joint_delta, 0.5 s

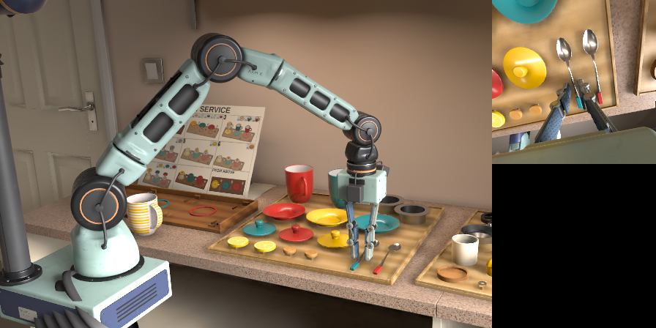R joints 46 40 1 86 -1 55 -46, 422 -398 833, -1 1 -100, 1 -100 -1, 19. Torso joints 259. Base. Camera -829 -866 1411, 82 50 -27, 50 -86 -6

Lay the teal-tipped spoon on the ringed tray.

R500503500502500494500500 B500500500
